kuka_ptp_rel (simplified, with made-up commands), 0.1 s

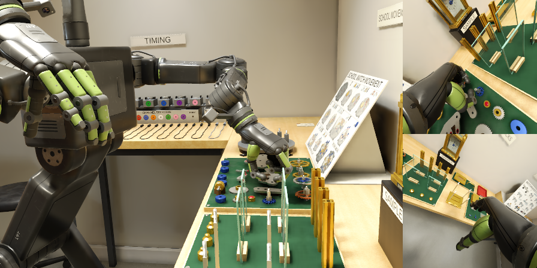R joints -16 79 58 116 86 -97 16, 350 -458 254, 0 0 -100, 100 0 0, 96, tips 15 -12 123, 21 106 124, 4 106 125, -13 107 122, -28 104 102. L joints 87 18 -97 98 45 -68 77, 529 -33 47, 7 -2 -100, -97 25 -8, 7, tips 17 -31 106, 18 -63 108, 6 -44 74, -10 -40 66, -21 -39 60. Torso joints 428. Base. Camera 683 -835 344, -36 91 -21, 93 35 -5

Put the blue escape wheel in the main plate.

L: PTP_REL {A1 -0.47, A2 -0.15, A3 -0.17, A4 -0.38, A5 -0.48, A6 0.31, A7 0.06}
